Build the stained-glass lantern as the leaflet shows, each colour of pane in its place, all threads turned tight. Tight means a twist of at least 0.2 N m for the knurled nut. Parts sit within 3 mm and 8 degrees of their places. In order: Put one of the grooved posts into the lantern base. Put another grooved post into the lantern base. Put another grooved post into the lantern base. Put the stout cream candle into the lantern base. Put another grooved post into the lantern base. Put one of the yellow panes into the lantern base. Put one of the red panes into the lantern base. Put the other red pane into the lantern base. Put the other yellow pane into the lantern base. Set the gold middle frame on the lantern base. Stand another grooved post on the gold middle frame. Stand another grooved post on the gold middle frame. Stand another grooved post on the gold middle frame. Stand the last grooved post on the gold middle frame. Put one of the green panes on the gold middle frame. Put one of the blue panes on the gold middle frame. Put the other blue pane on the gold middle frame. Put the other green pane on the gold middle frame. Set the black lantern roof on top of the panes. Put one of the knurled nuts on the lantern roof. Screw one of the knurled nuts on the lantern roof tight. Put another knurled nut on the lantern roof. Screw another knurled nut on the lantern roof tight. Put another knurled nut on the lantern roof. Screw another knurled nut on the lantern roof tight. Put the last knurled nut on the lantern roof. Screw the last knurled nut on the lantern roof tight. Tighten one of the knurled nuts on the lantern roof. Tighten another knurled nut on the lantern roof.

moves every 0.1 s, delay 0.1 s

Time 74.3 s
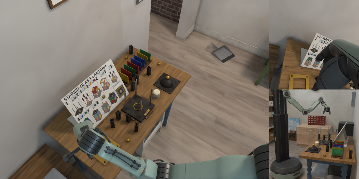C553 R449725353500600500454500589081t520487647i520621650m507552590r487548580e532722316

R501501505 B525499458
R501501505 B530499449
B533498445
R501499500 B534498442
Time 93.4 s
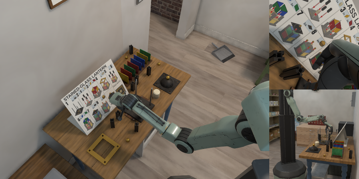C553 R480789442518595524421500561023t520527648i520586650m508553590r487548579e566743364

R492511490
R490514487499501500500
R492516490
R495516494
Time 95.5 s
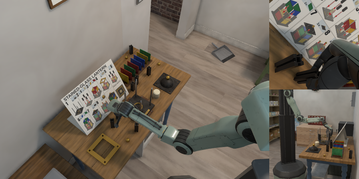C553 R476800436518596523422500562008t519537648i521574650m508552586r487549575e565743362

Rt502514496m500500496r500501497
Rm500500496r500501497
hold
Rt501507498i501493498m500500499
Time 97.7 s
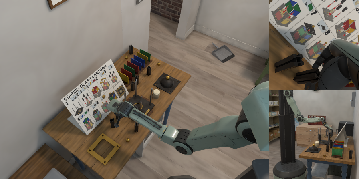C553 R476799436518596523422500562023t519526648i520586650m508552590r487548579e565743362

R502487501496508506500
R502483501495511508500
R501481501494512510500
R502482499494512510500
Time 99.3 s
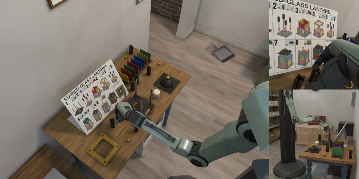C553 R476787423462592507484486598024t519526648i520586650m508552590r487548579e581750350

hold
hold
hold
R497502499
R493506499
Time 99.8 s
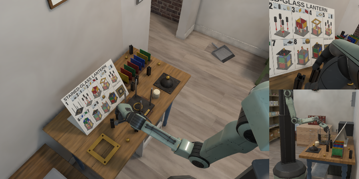C553 R476788423460591508487485598024t519526648i520586650m508552590r487548579e583751349

R488511498501500500500
R484514497
R486516498
R492516499
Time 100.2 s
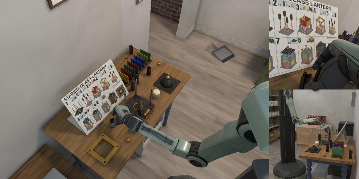C553 R471793422460591509487485598024t519526648i520586650m508552590r487548579e579750350

R497513499
R500509500
R500504500
hold
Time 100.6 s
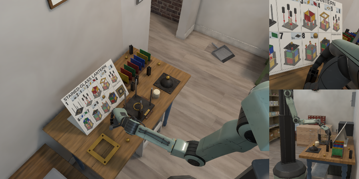C553 R468799422460591509487485598024t519526648i520586650m508552590r487548579e577749351

hold
Rt500503500i500496500
Rt500507500i500493500
Rt500509500i501490500
Rt500511500i501489500
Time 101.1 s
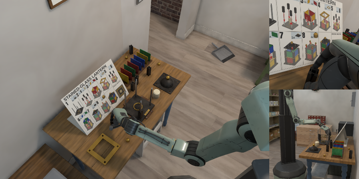C553 R468799422460591509487485598019t519530648i520582650m508552590r487548579e577749351

Rt500510500i501489500
Rt500499500i500498500
Rt501504498i501493497m500500498r500500499
Rt502511496i502488495m500499496r500500496
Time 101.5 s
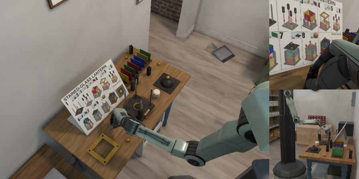C553 R468799422460591509487485598009t519535649i521575651m508552590r487548579e577749351

Rt502515495i502486495
Ri502488496m500500496r500500496
Rt502515496i502486496m500500496r500500497
Rm500500496r500500497
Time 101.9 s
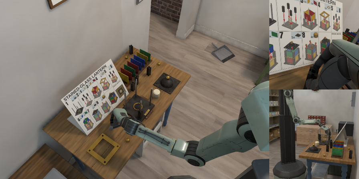C553 R468799422460591509487485598008t519536648i521573650m508552585r487548575e577749351

Rm500500496r500501497
hold
Rm500500496r500501497
R500497500
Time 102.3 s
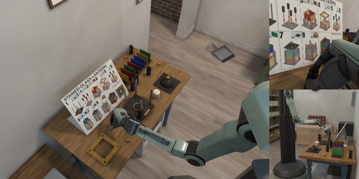C553 R468799422460591509487485598008t519536648i521573650m508552580r487549571e577749351

R500492500m500501497r500501497
R500486500
R500480500
R501479500m500501499r499502499
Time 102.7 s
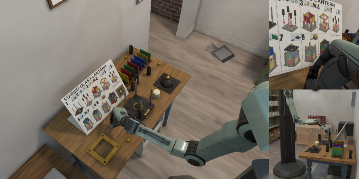C553 R468796422460591509487485598008t519536648i521573650m508553577r487550568e577749351

R500485500
R500492500
hold
R500499500
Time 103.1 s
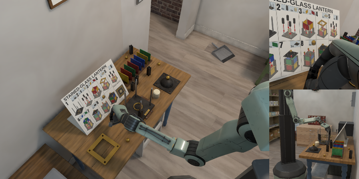C553 R468789422460591509487485598009t519536648i521573650m508554576r486552567e577749351

hold
hold
R501495501500502500500
R503488504500504500500
R505478508500507500500
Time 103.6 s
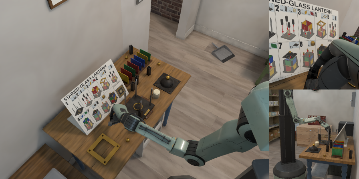C553 R469787422460591510489485598009t519536648i521573650m508554576r486552567e577749351

R508470512499511500500
R510461516499514500500
R512455520500516499500
R513454523500517499500
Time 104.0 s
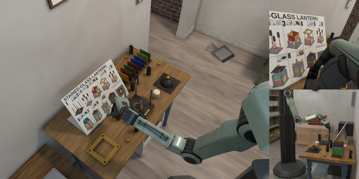C553 R473773428462591516507486599009t519536648i521573650m509554576r486552567e573748353

R514455524499518499500
R515455525499518500500
R516456526500517500500
R516458526500517499500
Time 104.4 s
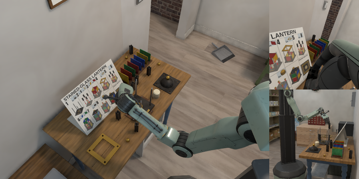C553 R479753439467591525533487593009t519536648i521573650m509554576r486552567e563743359

R515464525500517499500
R514480523500516499500
R512497521500513499500
R509505515500509500500
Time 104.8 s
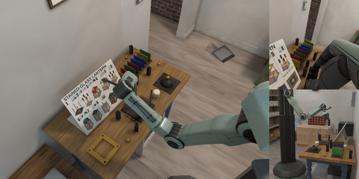C553 R486742450474591531554487583009t519536648i521573650m508554576r486552567e554736367

R506505508500505500500
R502503503500502500500
hold
hold
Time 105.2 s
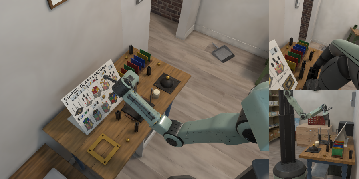C553 R488744454476591533560487579009t519536648i521573650m508554576r486552567e553735369

hold
R500502499
R501504499
R501505499
R500505499
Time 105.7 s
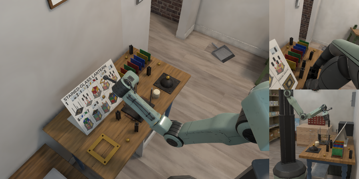C553 R488745454476591533560487579009t519536648i521573650m508554576r486552567e553735368

R500506499
R501506500
R501505500
R500505500
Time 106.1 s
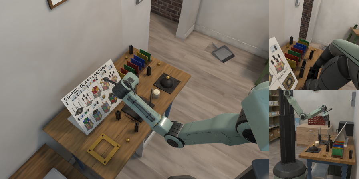C553 R488747453476591533560487579009t519536648i521573650m508554576r486552567e554736368

R500504500
R500501500
hold
hold
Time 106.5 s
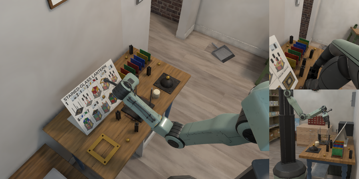C553 R488749453476591533560487579009t519536648i521573650m508554576r486552567e554737368

hold
R500504500
R500511500
R501520500
R501528500
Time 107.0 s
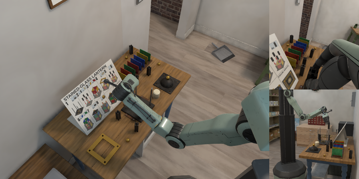C553 R488752454476591533560487579009t519536648i521573650m509554576r486552567e555737367

R500533499
R500534499
R500534499
R500535499
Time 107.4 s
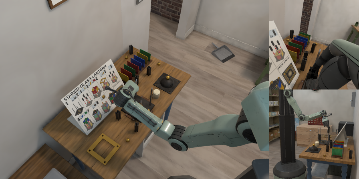C553 R488767454477591533560487579009t519536648i521573650m508554576r486552567e558739365

R500535499
R500534499t503515496
R500533499
R500532499
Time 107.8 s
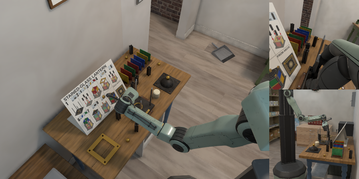C553 R488783454477591533560487579008t519536648i521574650m509554576r486552567e560741364

R500526500
R500519500
R500512499
R500507499
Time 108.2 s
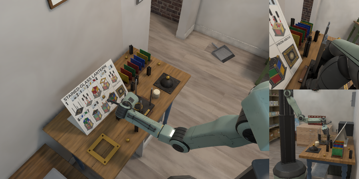C553 R488794453476591533560487579008t519536648i521574650m509554576r486552567e560741364

R500504500
R500501500
hold
hold
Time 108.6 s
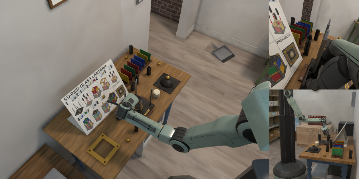C553 R488795453476591533560487579008t520536648i521574650m509554576r486552567e560741364

Rt501507498i501493498
Rt500501500i500500501
Rt500499500i500501500
hold
Rt500499500i500500499
Rt500499500i500501500
Rt500495500i499505500m500500501r500500501
Rt500491500i498510499m500500502r500498505
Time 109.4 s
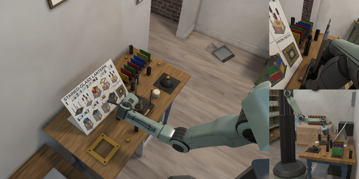C553 R488795453476591533560487579012t519534648i521577650m509554576r486552567e560741364

Ri499508499m500499508r501497508
Rt500497500r501497508
Rm499500507r500499506
Rm499500506r500499504
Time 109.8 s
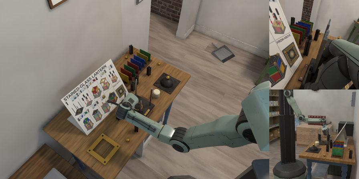C553 R488795453476591533560487579024t519526648i520586650m508553583r487549576e560741364

Rm500499504r500500503
Rm500500503
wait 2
R500495500
R500487500m500500501
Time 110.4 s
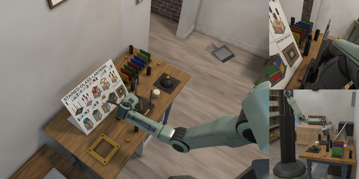C553 R488795453476591533560487579024t519527648i520586650m508552589r487549579e560741364

R500475500499500501500
R500465500
R500456500498500501500
R500450500
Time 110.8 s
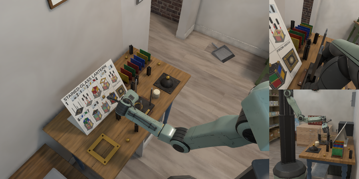C553 R488785453475591532560488579024t519527648i520586650m508552589r487549580e561741364

R500447501498500501500
R499449498498500501500
R496457485498500501500
R492470471498500501500
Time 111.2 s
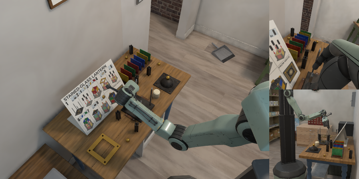C553 R488762453473592530560492580024t519527648i520586650m508552589r487549580e558739366

R489491460498500501500
R489513457498500501500
R492532467498500501500
R495544480498500501500
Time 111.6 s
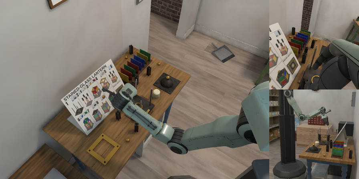C553 R484757437472592527560495580023t519527648i520586650m508552589r487549580e557740360

R498550491498500501500
R500549498498500502500
R501542500498500502500
R500532500
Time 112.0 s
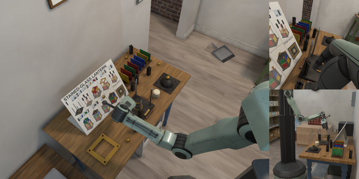C553 R483778431470592525560498580023t519527648i520586650m508552589r487549580e562743356

R500522500
R501513500499500500500
R501506500
hold
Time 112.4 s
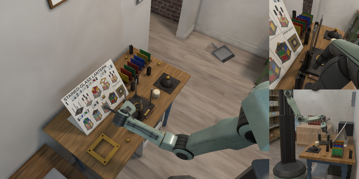C553 R483789432470592524560500580023t519527648i520586650m508552589r487549580e563744356

hold
hold
R497502502
R494505504500500501500
R490510508
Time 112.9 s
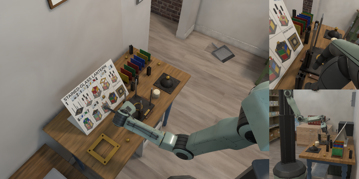C553 R482790432469592523560500580023t519527648i520586650m508552589r487549580e563744357

R487514510
R489515508
R493516505
R498512503
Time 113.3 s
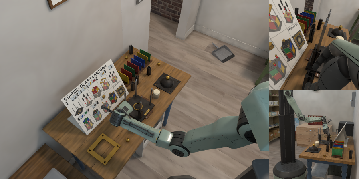C553 R477795435469592523560500580023t519527648i520586650m508552589r487549580e558741359

R500508501
hold
hold
hold
